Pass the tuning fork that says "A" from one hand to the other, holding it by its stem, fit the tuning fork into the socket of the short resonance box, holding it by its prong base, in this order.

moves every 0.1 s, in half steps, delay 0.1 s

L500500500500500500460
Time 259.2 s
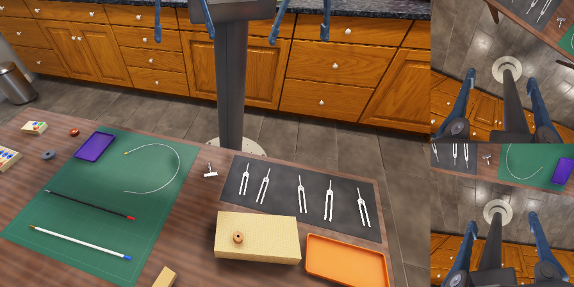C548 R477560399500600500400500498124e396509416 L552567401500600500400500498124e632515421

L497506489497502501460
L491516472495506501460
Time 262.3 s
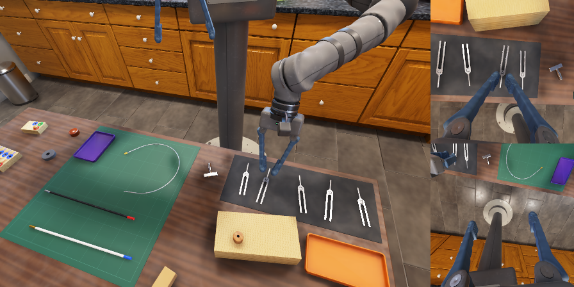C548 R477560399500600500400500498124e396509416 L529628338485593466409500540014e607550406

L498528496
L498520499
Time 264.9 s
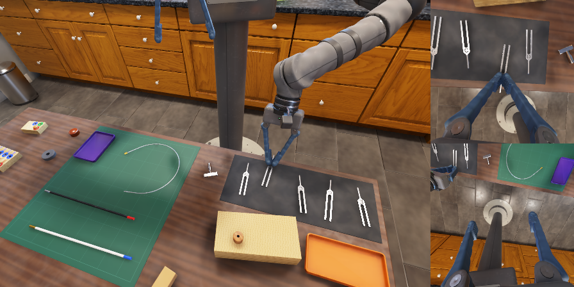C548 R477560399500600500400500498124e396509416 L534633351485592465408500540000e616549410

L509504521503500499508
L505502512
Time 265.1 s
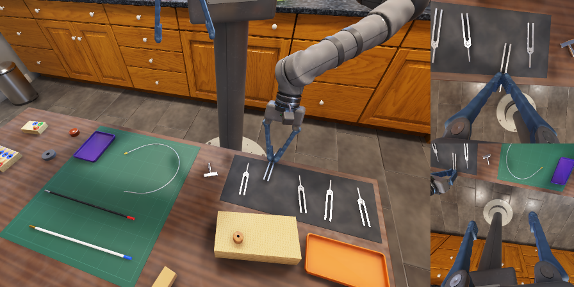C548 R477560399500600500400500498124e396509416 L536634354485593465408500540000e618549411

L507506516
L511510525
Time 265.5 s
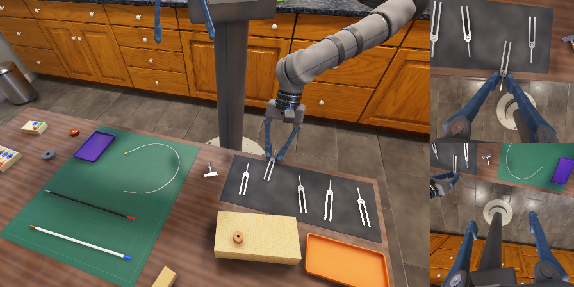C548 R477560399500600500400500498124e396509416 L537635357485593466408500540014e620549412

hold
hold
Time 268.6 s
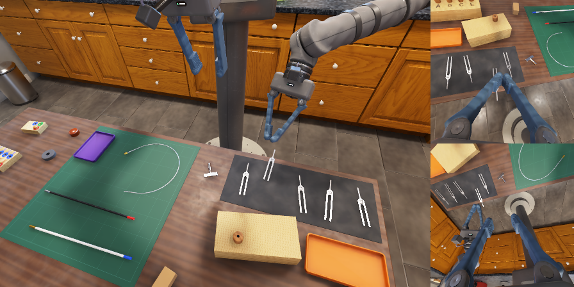C548 R493561360516598513410509542044e418513402 L531611352464577448418502558008e630544418

L539580541532474484500
L532586537532472484500
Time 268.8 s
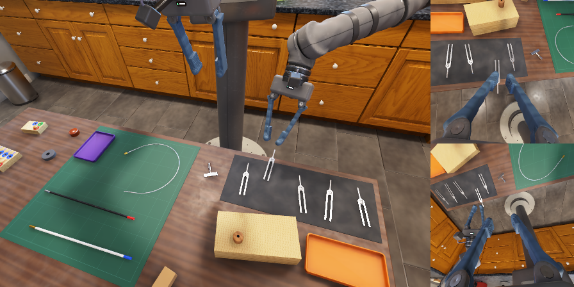C548 R493561360516598513410509542044e418513402 L534616355471583452415500552018e629544417

L522578526530476485500
L514566515526480487500
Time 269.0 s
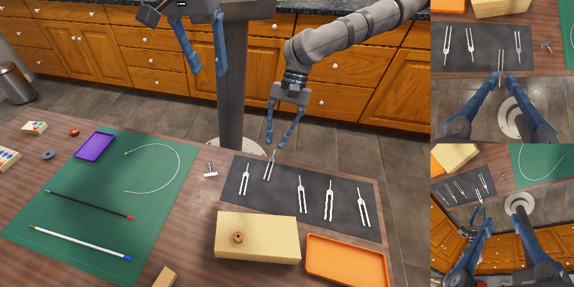C548 R493561360516598513410509542044e418513402 L537623359478588458411500545018e627545416

L508552507
L502542504
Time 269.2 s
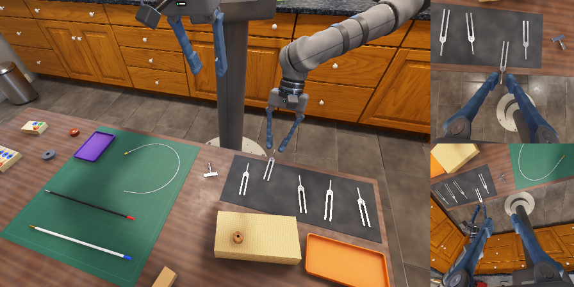C548 R493561360516598513410509542044e418513402 L538629360484592464408500540018e624546414

L502534501
L500526500
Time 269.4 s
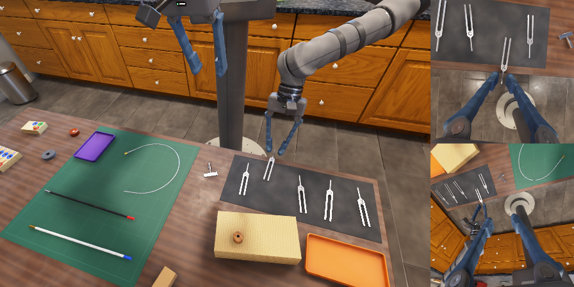C548 R493561360516598513410509542044e418513402 L538632360485593465408500539018e622547413

L500518500
L500512500
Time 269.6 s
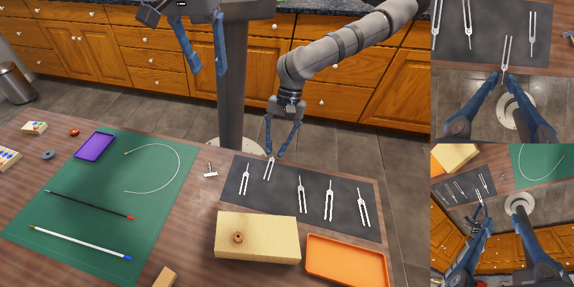C548 R493561360516598513410509542044e418513402 L538634360485593465408500539018e621549413

L500506500500500500500
hold
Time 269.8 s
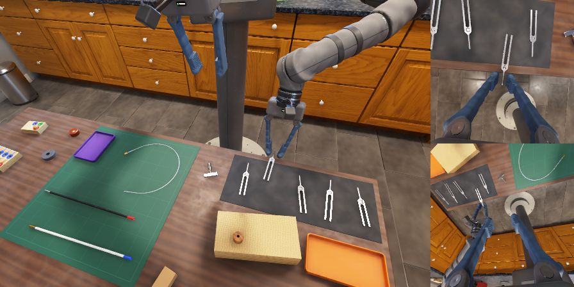C548 R493561360516598513410509542044e418513402 L538635360485593465408500539018e621549413

hold
L499500502500498500496
L500502504500498500482
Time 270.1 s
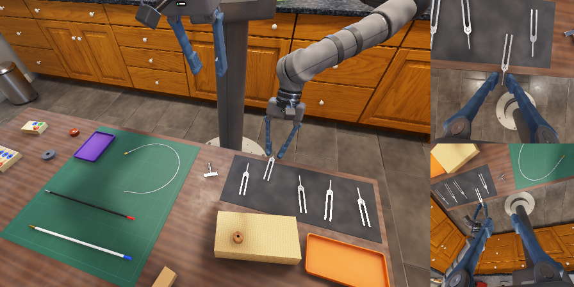C548 R493561360516598513410509542044e418513402 L538636360485593466408500539018e621549413

hold
hold
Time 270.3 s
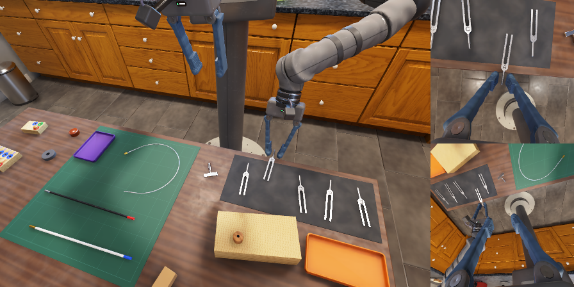C548 R493561360516598513410509542044e418513402 L538636360486593465408500538017e621549413

L499500502
hold
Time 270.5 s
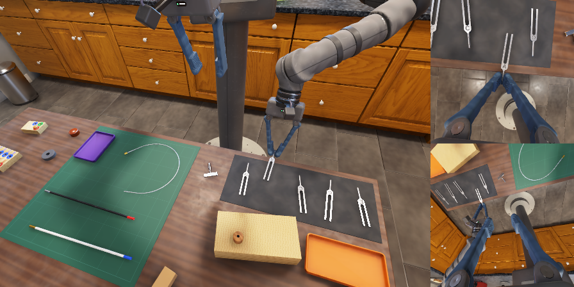C548 R493561360516598513410509542044e418513402 L538636360486593465408500538003e621550413

hold
R501500498 L500498500
R503500490503504499500 L500488500
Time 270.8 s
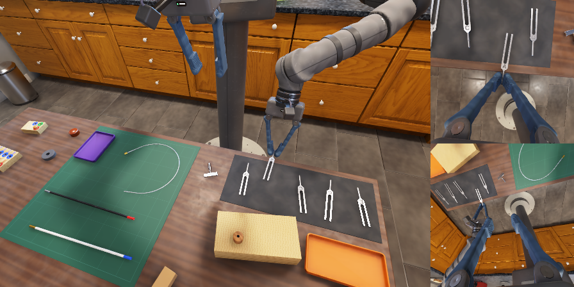C548 R493561360516598513410509542044e418513402 L538636361486593465408500538003e621550413

R509500480504508498500 L499474497496504502500
R514498464505514496500 L495454493488510505500
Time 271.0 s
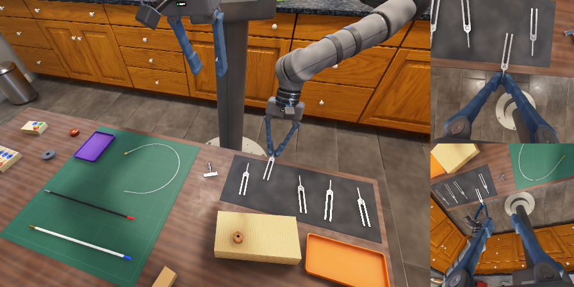C548 R493561360516598513410509542044e418513402 L538635361486593465408500538003e621549413

R520498454505516496500 L491436488479516509500
R522498446505518496500 L481418480471522514500
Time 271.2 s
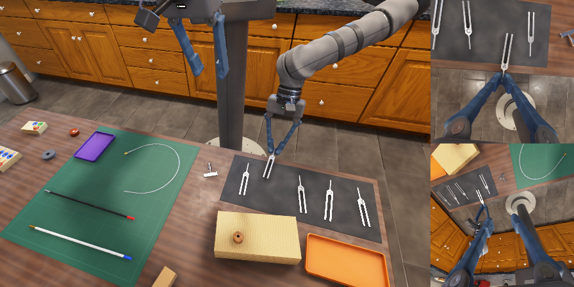C548 R494561358518597514411509545044e420513401 L538632360484592464408500540003e622548414

R526500443506518494500 L475408472468526516500
R527502441506518494500 L465404461464528519500
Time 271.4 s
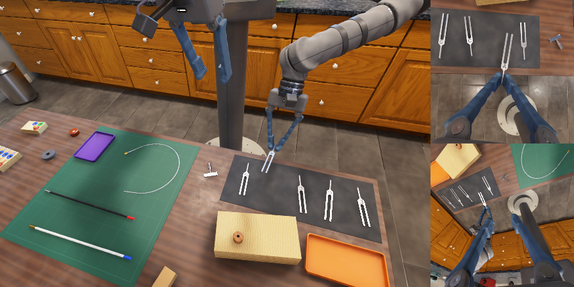C548 R496560353520597515414510550044e424513400 L536626359479588458411500545003e625546415

R525506440506518494500 L458404453464528519500
R526510443505518496500 L451408449464528519500
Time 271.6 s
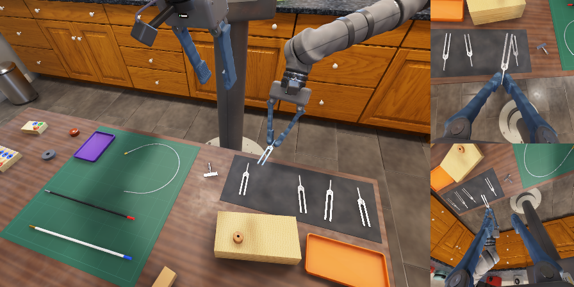C548 R498560348522596516417510555044e428513399 L534618356471583452415501552003e628545417

R527514444505518496500 L448412445464528519500
R530520448505518496500 L448422445464528519500
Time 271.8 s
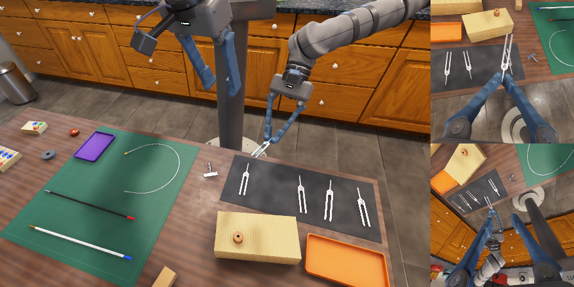C548 R500561343524595517420510559044e434514397 L530610352463576446419502559003e630544418

R531526453505518496500 L452432447465526517500
R531532462505518496500 L459448456469524514500
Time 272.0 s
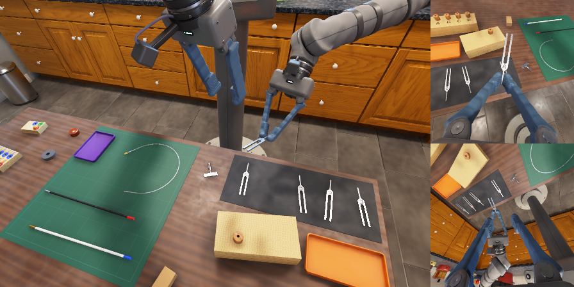C548 R502562339526595517423510563044e440515396 L525603347455568442424504565003e630544418

R527536474505516496500 L467460465474520513500
R521534484503514495500 L480476479483514509500
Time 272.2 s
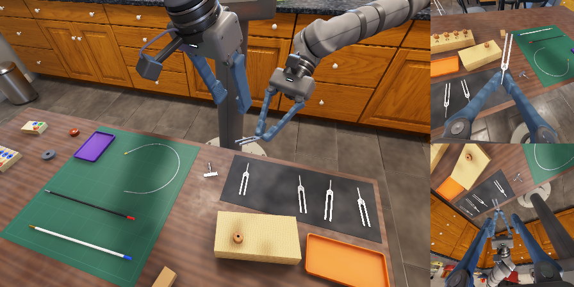C548 R505565336528594518427509567044e445516395 L522598343448561440429507570003e630545418

R515528495502512497500
R508516498
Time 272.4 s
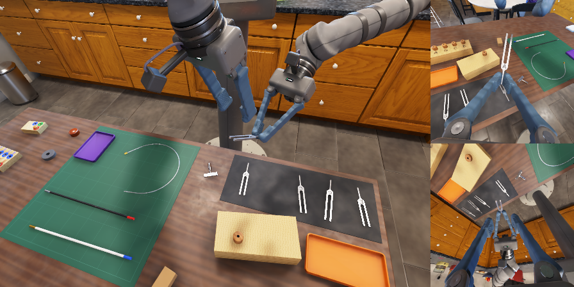C548 R507568334530594518430509570044e448518395 L519596341443555439432509573003e630546419

hold
hold
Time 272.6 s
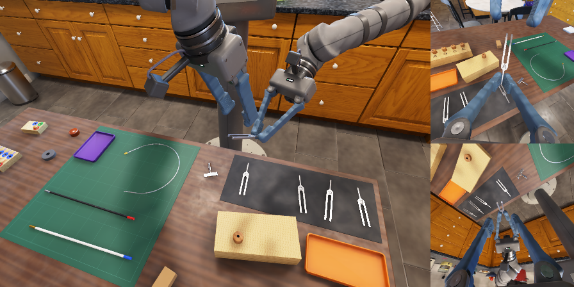C548 R508570334532593517432510573044e447520395 L519595341442554439433510573003e630546419

hold
hold
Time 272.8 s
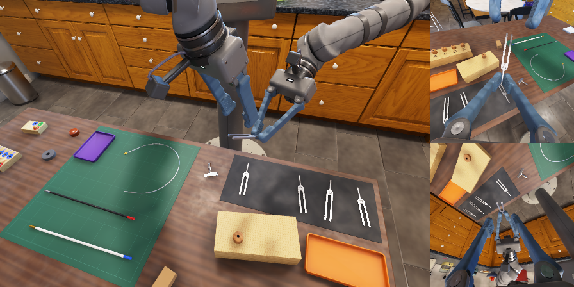C548 R508570334532593517432510573044e447520395 L519595340442554439433510573003e630546419

R509526505501500498500
R517552510
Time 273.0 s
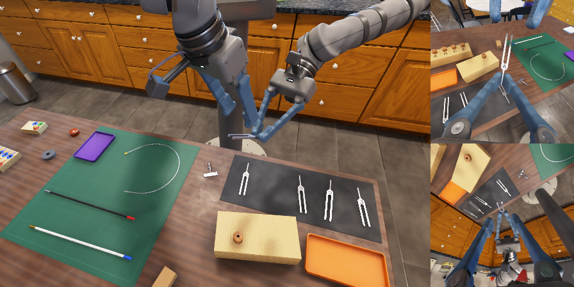C548 R508570334532593517432510573044e447520395 L519595340442554439433510573003e630546419

R524576514
R526582515501500498484
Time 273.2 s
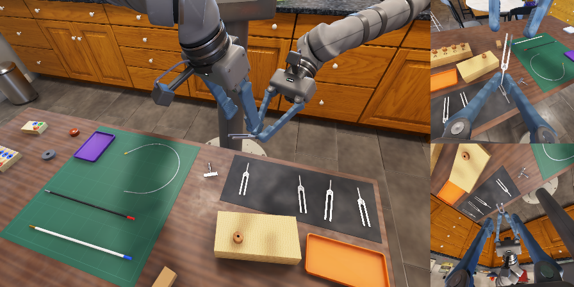C548 R510575335532593518432510573044e446522395 L519595340442554439433510573003e630546419

R524576514
R523566513
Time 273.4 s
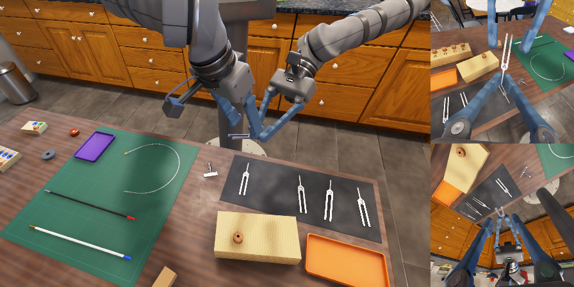C548 R512582336533593518432510573044e446526394 L519595341442554439433510573003e630546419

R517550510
R514536508
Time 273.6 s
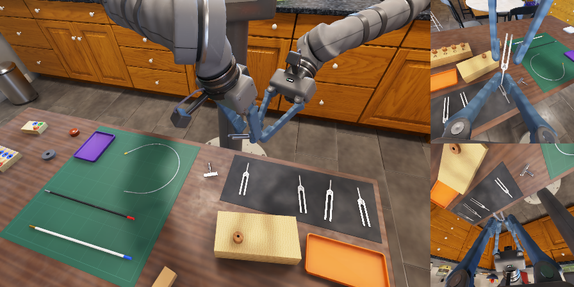C548 R514587337533593518432510573028e445530394 L519595340442554439433510573003e630546419

R507522504
hold
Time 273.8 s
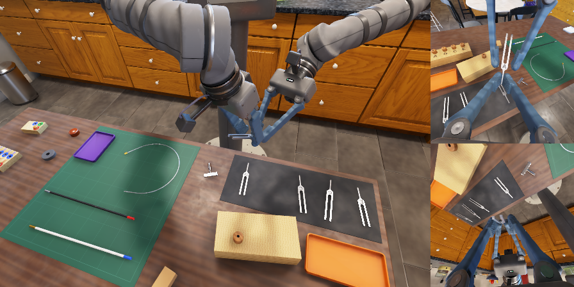C548 R515590337533593518432510573028e445532394 L519595340442554439433510573003e630546419

hold
R502500501501500498472
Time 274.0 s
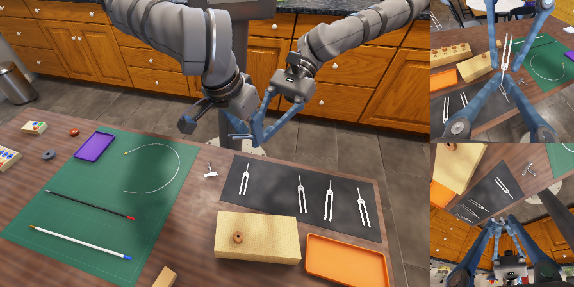C548 R515591337533593518432510573028e445533394 L519595340442554439433510573003e630546419

R500500500
hold
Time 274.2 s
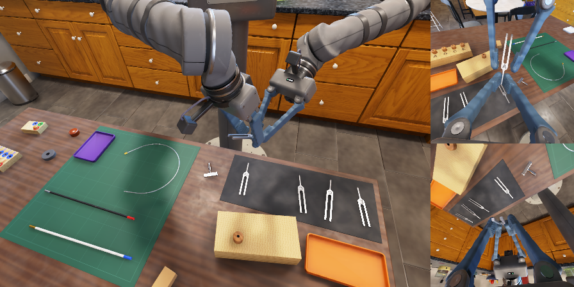C548 R515591338533593518432510573028e445533394 L519595341442554439433510573003e630546419

hold
hold
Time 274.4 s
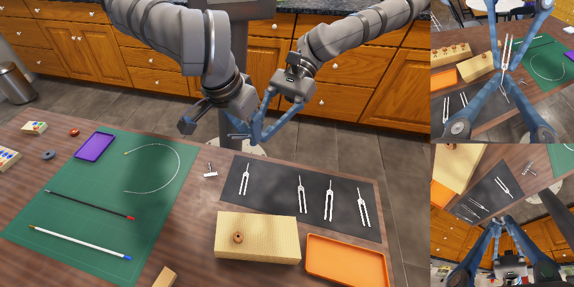C548 R515591338534592518432510573014e445533394 L519595341442554439433510573003e630546419

R500500500
hold
hold
L500500500500500500518
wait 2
